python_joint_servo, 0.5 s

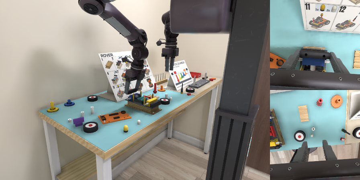R joints 96 62 -120 136 -70 -15 -17, 298 -222 182, 0 0 -100, -4 -100 0, 38. L joints 80 8 -119 97 -61 -28 -3, 401 -5 82, 26 0 -97, -3 -100 0, 75. Torso joints 854. Base. Camera -202 695 364, 61 -74 -29, -77 -64 1
right.servo_j([1.680, 1.077, -2.092, 2.366, -1.229, -0.265, -0.305])
right.gripper.move(0.038)
left.servo_j([1.403, 0.140, -2.069, 1.696, -1.057, -0.494, -0.061])
left.gripper.move(0.075)
torso.move(0.854)
base.move(0.000, 0.000, 0.000)

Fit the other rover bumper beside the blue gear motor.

right.servo_j([1.681, 1.079, -2.092, 2.368, -1.229, -0.264, -0.306])
left.servo_j([1.386, 0.134, -2.084, 1.673, -1.032, -0.501, -0.078])
left.gripper.move(0.064)
